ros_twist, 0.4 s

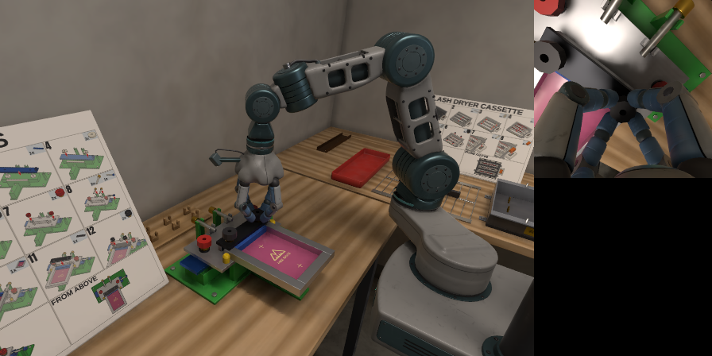R 473 125 122, 0 0 -100, -10 -99 0, 23, tips 0 -21 157, 21 0 157, 0 21 157, -21 0 157. Base. Camera 78 683 551, 50 -75 -44, -82 -57 5

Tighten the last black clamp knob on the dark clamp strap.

twist: {linear: {x: 0.000, y: 0.000, z: 0.000}, angular: {x: 0.00, y: 0.00, z: 0.00}}
gripper: {position: 0.008}
thumb: {thumb_x: 0.000, thumb_y: 0.000, thumb_z: 0.000}
index: {index_x: 0.000, index_y: 0.000, index_z: 0.000}
middle: {middle_x: 0.000, middle_y: 0.000, middle_z: 0.000}
ring: {ring_x: 0.000, ring_y: 0.000, ring_z: 0.000}
cmd_vel: {linear: {x: 0.000, y: 0.000}, angular: {z: 0.000}}
